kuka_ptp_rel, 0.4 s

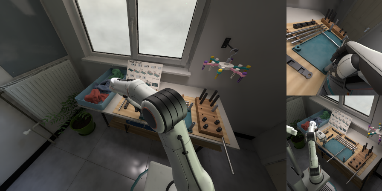R joints -52 33 84 -65 113 104, 485 342 121, 4 -4 -100, 14 -99 5, 28, tips 21 41 177, 33 91 178, 8 90 178, -14 57 86, -31 57 78. Torso joints 458. Base. Camera 21 183 730, 70 21 -68, 29 -96 0

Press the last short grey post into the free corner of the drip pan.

PTP_REL {A1 2.70, A2 -4.91, A3 2.94, A4 -1.16, A5 -0.45, A6 -4.35}
GRIP(28.6)
SET_ring({ring_x 0.1, ring_y -0.8, ring_z 3.5})
SET_little({little_x -0.6, little_y -0.2, little_z 0.8})
